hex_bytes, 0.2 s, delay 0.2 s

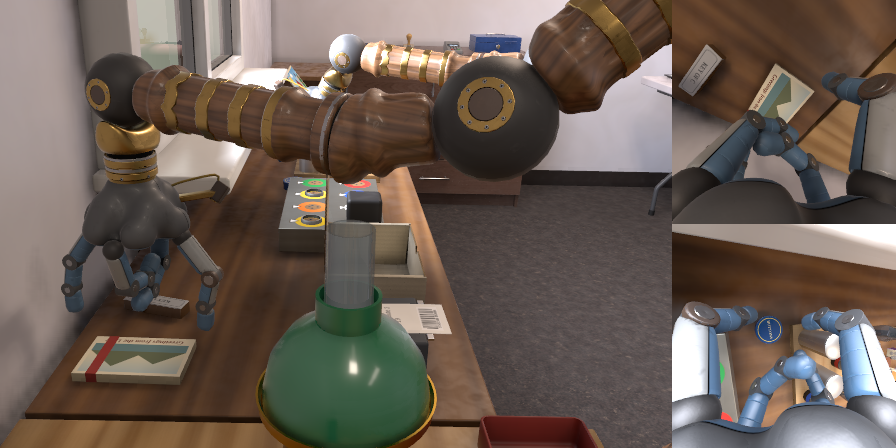R -75 398 1492, -37 85 37, 70 -1 72, 78, tips 0 -62 179, 47 0 179, 0 35 179, 26 0 113. L -237 409 721, 0 100 0, 98 0 -22, 163, tips 0 80 179, -14 0 153, 0 -102 179, 26 0 113. Base. Camera 494, 1 37 93, 100 -2 0

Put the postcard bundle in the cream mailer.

8067F880980080080099C8008008008008008008008008008008008008008008008008008002A7800800800800800800800800800800800800800800800
